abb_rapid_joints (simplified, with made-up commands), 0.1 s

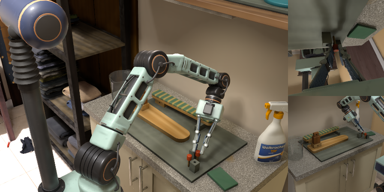R joints -17 47 -25 78 -3 98 -30, 440 -60 76, -64 -28 -71, 40 -91 0, 17. Torso joints 277. Base. Camera -314 -647 865, 54 66 -51, 77 -64 -1
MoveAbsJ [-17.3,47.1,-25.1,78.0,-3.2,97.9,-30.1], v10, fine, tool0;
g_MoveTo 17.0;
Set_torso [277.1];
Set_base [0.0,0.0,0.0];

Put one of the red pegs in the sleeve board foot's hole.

MoveAbsJ [-17.5,46.0,-25.2,78.3,-3.4,98.0,-30.1], v50, fine, tool0;
g_MoveTo 0.0;
